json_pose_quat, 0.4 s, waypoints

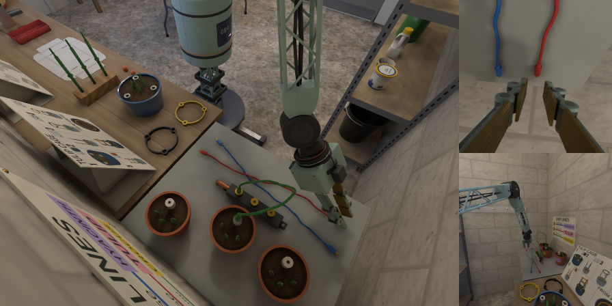R 960 -538 64, 67 -6 -74, 9 100 -1, 31. Camera 793 -880 734, -31 42 -86, 82 58 -1
{"arm": {"position": [0.960, -0.538, 0.064], "rotation": [0.360, 0.040, 0.932, -0.018], "gripper": 0.031}}

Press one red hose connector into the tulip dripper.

{"arm": {"position": [0.961, -0.538, 0.030], "rotation": [0.359, 0.044, 0.932, -0.019], "gripper": 0.025}}
